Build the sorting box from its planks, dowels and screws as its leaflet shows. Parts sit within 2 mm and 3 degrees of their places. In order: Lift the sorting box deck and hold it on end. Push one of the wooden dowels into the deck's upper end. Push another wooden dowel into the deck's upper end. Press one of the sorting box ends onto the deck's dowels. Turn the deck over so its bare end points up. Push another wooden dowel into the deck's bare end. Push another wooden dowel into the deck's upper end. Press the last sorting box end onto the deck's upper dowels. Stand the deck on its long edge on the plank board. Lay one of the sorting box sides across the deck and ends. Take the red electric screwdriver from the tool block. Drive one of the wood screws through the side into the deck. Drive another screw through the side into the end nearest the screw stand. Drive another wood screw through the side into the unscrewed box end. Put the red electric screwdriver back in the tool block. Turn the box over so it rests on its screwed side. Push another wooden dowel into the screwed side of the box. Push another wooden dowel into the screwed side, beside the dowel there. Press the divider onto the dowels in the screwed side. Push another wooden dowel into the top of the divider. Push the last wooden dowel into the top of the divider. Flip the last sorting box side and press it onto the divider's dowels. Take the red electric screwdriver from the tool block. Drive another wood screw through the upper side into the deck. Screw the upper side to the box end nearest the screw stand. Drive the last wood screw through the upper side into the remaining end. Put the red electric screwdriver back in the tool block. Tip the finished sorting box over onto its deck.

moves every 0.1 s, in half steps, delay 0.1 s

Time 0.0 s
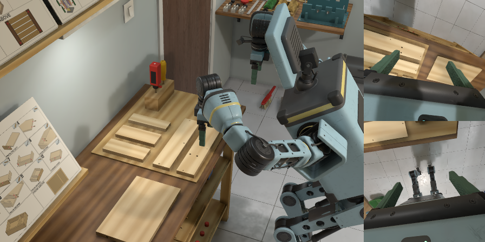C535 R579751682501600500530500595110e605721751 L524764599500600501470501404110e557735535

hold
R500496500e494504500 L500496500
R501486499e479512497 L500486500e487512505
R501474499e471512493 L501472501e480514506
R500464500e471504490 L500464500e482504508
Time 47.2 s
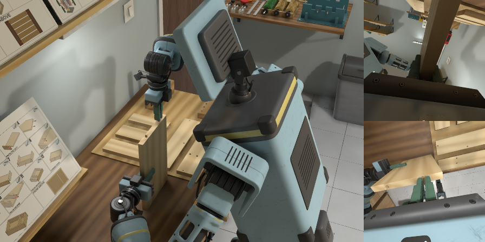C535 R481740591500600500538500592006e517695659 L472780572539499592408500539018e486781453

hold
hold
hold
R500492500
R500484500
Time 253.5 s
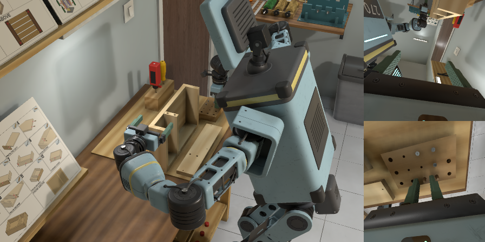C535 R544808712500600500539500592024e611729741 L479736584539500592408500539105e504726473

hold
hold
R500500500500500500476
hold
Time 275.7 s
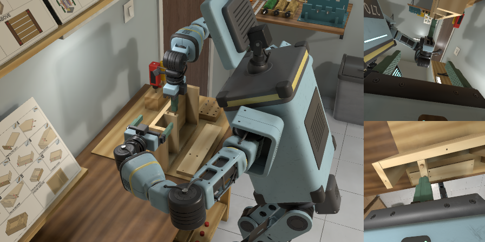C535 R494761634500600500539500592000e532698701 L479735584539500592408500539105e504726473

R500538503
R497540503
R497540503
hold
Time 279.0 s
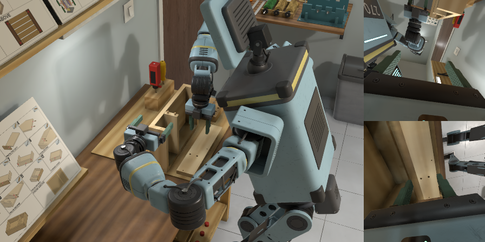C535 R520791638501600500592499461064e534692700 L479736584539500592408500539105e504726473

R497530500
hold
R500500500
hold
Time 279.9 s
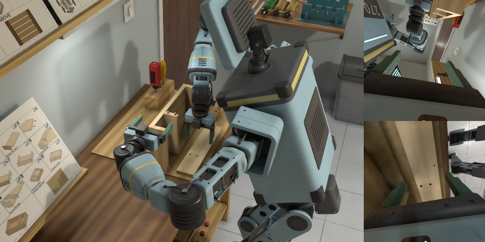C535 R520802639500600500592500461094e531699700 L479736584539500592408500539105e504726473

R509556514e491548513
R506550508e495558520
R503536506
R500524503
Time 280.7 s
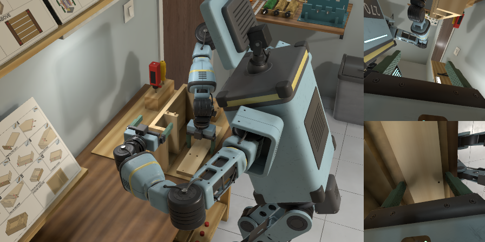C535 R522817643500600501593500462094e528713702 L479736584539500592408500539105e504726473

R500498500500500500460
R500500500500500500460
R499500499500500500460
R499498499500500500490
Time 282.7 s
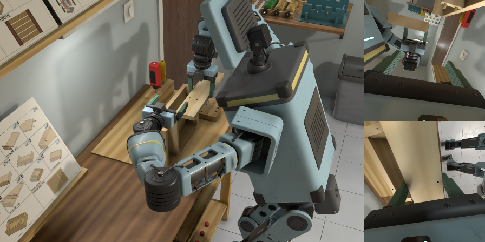C535 R520750651500600501593500462075e558682717 L492733612539500592408500539105e488725487

R465432538e506512514 L500500500
R474454528e505504507
R486476515
hold
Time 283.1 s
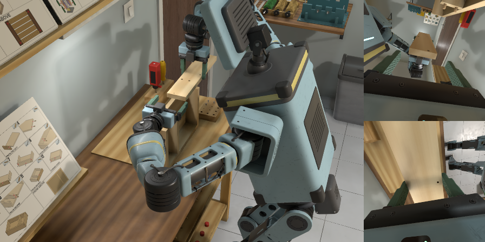C535 R512736659500600501593500462075e560683719 L492733612539500592408500539105e488725487

hold
hold
R500498500 L506496514
L512494531500498500500
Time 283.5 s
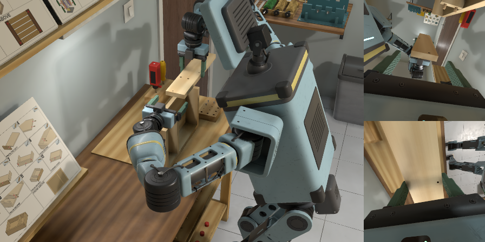C535 R512735660500600501593500462075e561683719 L492733612539500592408500539105e488725487

L520492552503498500500
R500498500 L526492563
L529496568
L528498567
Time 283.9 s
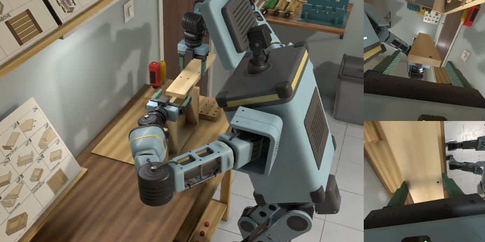C535 R512735660500600501593500462075e561683719 L496732622538499592408500538105e482726495

L523498557
L519500545
L514500529
L508500515
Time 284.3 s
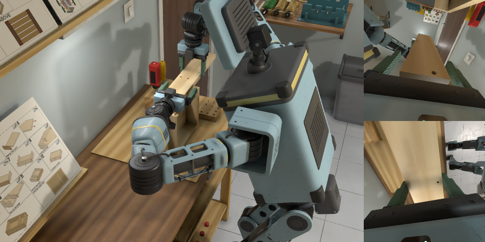C535 R512735660500600501593500462075e561683719 L501732635538499592408500538105e475728507

L503500506
hold
hold
L500500500500500500460
L500500500500500500460
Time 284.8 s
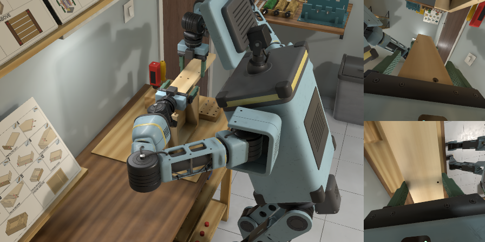C535 R512735660500600501593500462075e561683719 L502732637538499593407500538105e474728510

L500500500500500500460
L500500500500500500460
L500500500500500500460
L501500499500500500490
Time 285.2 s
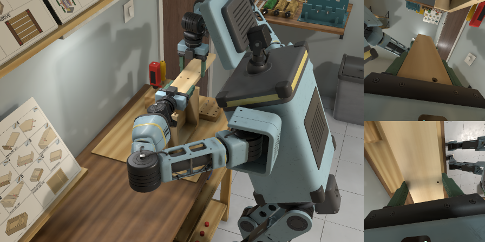C535 R512735660500600501593500462075e561683719 L502732637538499593407500538075e474728510

L501500499500500500490
L500500500500500500490
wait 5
R500498500499502501500
hold
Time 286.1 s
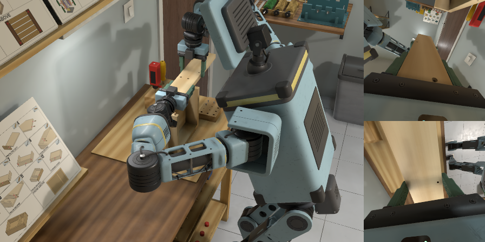C535 R512735660500600501593500462075e561683719 L502732637538499593407500538075e474728510

hold
R500500500500500500535 L501500499
hold
hold
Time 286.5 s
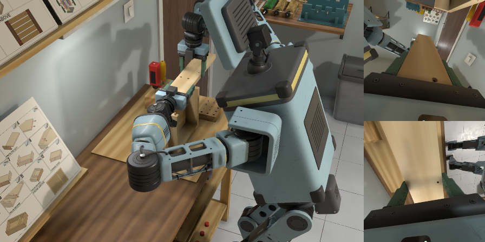C535 R512735660500600501593500462082e561683719 L502732637538500593407500538075e474728510

hold
hold
hold
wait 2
R497500494 L500498500507500510500
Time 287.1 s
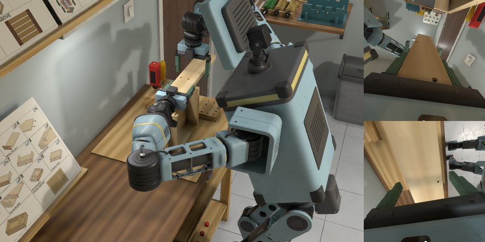C535 R512735660500600501593500462110e561683719 L502732637538500593407500538075e474727510

R494498486 L500498500514500529500
R489496476 L499498499525500553500
R486494468 L500496500535500576500
R484494464 L500498500542500590500
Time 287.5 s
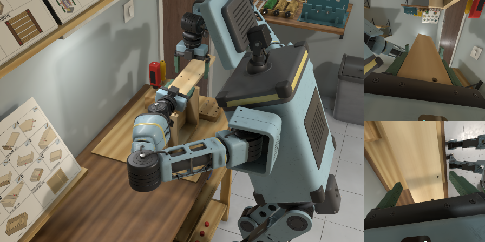C535 R510734657500600501593500462110e559682717 L502732637538501593410476537075e474729510

R486494465 L501498499543500595500
R489496474 L501498499543500595500
R495498485 L500498500543500595500
L500498500542500593500
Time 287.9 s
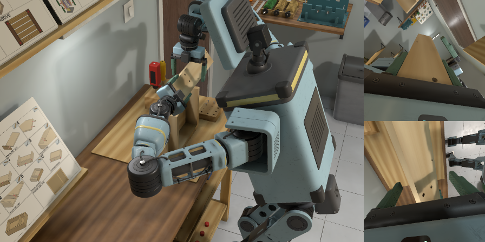C535 R507733650500600501593500462110e553680712 L502732637538500592451415520075e474734510

L500498500542500593500
L503498500543500595500
L501498501545500593500
L501496501543500595500
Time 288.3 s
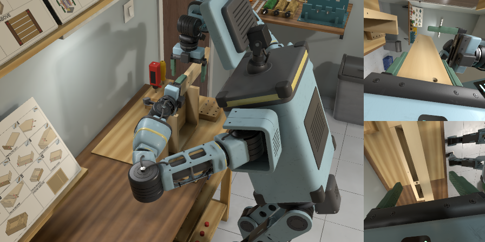C535 R507733649500600501593500462110e553680712 L502732637538501592521402492075e475739510

L500498500543500595500
L501498499543500595500
L500498500543500595500
R499502499 L501496501538500582500
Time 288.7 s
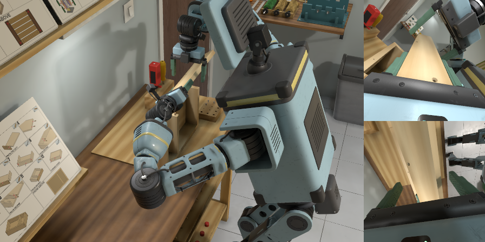C535 R507733649500600501593500462110e553680712 L502732637538501592578446468075e476747511

R500506500 L501498501531500564500
R500510500 L501498501520500540500
R500512500e500500500 L500498500509500517500
R500510500e501498499
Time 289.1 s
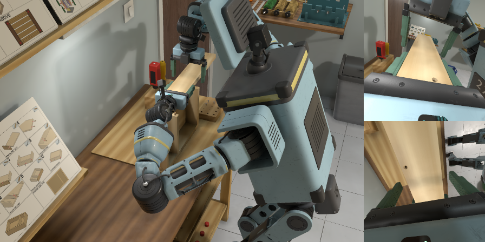C535 R507734649500600501593500462110e553681712 L502732637538501592592498462075e478753512

hold
R501500499500500500460
R501500499500500500460
R500500500500500500460
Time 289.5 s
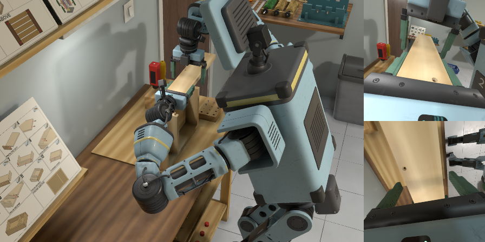C535 R507735649500600501592500462103e553680712 L502732637538501592592500462075e477754512

R500500500500500500460
R500500500500500500460
R500500500500500500490
R500500500500500500490
R500500500500500500490
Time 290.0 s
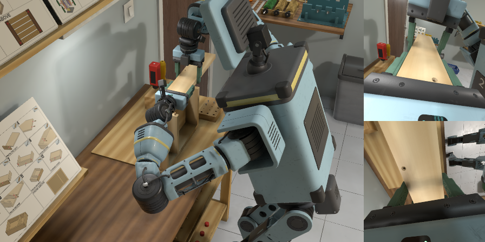C535 R507736649500600501593500462075e553680712 L502732637538501592592500462075e477753512

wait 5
L503498500503500500530
hold
hold
L500500500
hold
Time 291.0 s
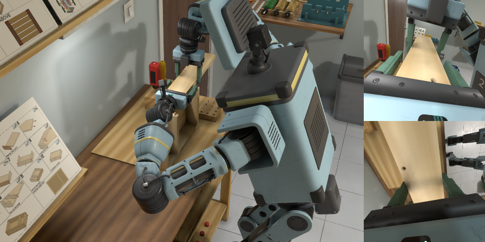C535 R507736649500600500593500462075e553681712 L502732637538500593593500462103e478754512

hold
L500500497
L494500483
L484500464
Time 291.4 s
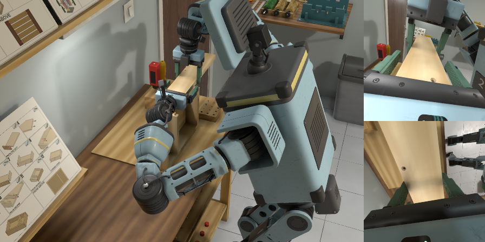C535 R507736649500600500593500462075e553681712 L502731636538500592592500462105e478754512

L474500437
L466500419
R499500499 L461502412e550506426
R499504499 L460504414e551498430
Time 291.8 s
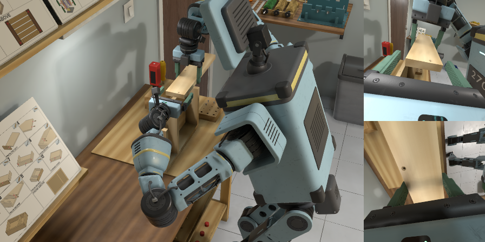C535 R507736649500600500593500462075e553681712 L496732622538500593593500462105e484757501

R495520490 L458516425e546500444
R492538482500502500500 L454528438e539506457
R488554478 L453536445e531508469
R486560474 L453538451e525506476
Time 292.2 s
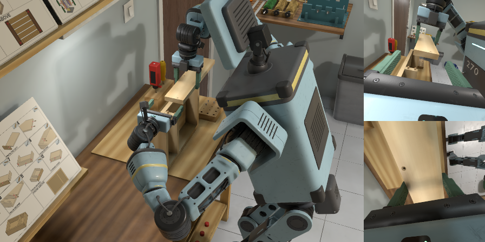C535 R506742646500600500592500461075e550682711 L487736606538500593593500462105e494757489

R488564472500500500500 L462532462e519506485
R489560474 L472522474e511502491
R489548479 L487512488
R494536486
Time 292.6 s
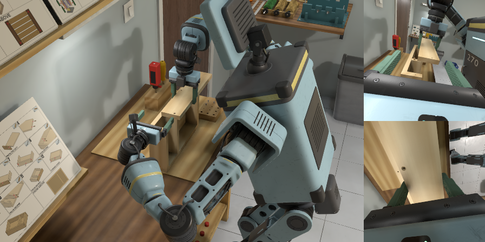C535 R504756641500600500592500461075e543686707 L479742599538500592592500462105e499758485

R497516492
R499502499500500500500 L500500500
R500498500 L500500500
hold
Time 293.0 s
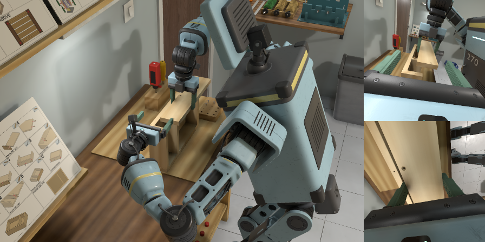C535 R503759639500600499592500461075e540688706 L479742599538500592592500462105e499758485

R499498501
R487500502
R475502504
R461506504
R451508506
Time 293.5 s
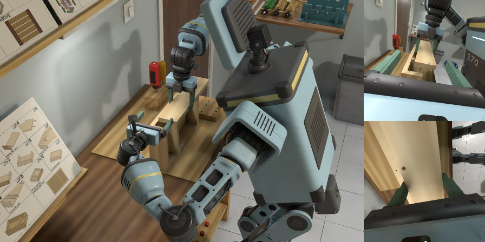C535 R500759640500600499592500461075e539689705 L479742599538500592592500462105e499758485

R459512506501502499500
R473514505
R487516502
R497516500
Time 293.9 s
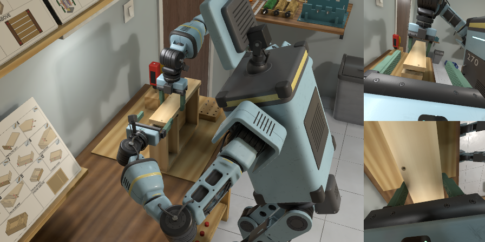C535 R492762641501600499592499461075e536693703 L479742599538500592592500462105e499758485

R500514500
R501512501
R501514501
R501516501
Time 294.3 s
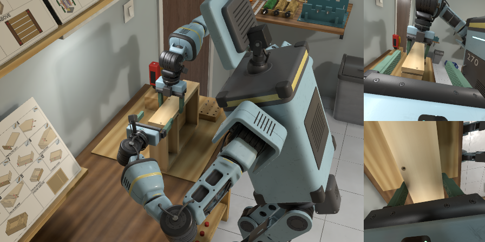C535 R491765640500600499592500461075e535694703 L479742599538500592592500462105e499758485

hold
hold
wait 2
R501510501
R501506501e501492496
